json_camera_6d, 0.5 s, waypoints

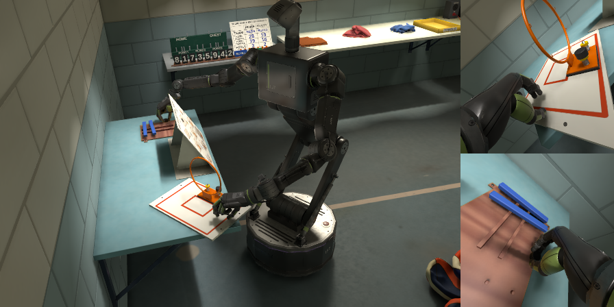R -387 -205 2346, 6 86 50, -98 16 -15, 16, tips 15 30 124, 24 59 125, 6 62 125, -9 40 58, -21 39 53. L -25 240 1537, -36 79 50, 93 35 10, 30, tips 15 -25 124, 24 -69 125, 6 -70 125, -10 -40 66, -22 -39 59. Base. Camera 1724, -6 -86 -51
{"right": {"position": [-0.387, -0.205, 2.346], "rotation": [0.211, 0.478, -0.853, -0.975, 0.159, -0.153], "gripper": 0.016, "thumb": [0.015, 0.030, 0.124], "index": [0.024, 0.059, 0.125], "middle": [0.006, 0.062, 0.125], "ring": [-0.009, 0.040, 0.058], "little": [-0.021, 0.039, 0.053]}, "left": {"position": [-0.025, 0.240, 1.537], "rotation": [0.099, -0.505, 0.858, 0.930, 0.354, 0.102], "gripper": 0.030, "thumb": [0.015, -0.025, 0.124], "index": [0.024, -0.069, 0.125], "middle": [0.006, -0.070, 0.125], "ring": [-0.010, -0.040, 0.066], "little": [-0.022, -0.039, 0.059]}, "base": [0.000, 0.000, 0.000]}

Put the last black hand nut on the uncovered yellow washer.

{"right": {"position": [-0.390, -0.244, 2.299], "rotation": [0.238, 0.482, -0.843, -0.971, 0.145, -0.191], "gripper": 0.001, "thumb": [0.015, 0.041, 0.121], "index": [0.023, 0.055, 0.124], "middle": [0.006, 0.055, 0.123], "ring": [-0.010, 0.042, 0.056], "little": [-0.021, 0.041, 0.051]}, "left": {"position": [-0.023, 0.246, 1.542], "rotation": [0.100, -0.506, 0.857, 0.931, 0.352, 0.099], "gripper": 0.041, "thumb": [0.014, -0.013, 0.125], "index": [0.024, -0.069, 0.125], "middle": [0.006, -0.070, 0.125], "ring": [-0.010, -0.040, 0.066], "little": [-0.021, -0.039, 0.060]}, "base": [0.000, 0.000, 0.000]}
